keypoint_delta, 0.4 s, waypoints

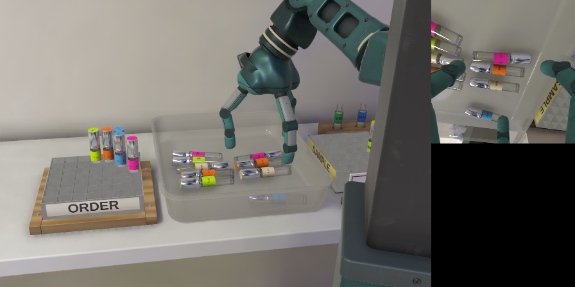R 93 369 787, 4 100 -6, 99 -5 -12, 110, tips 0 -63 153, 54 31 153, -54 31 153. Base. Camera 427, 0 43 90, 100 -1 0

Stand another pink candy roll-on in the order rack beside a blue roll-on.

R502536501493500503500502488t500500500i501500499m499500500
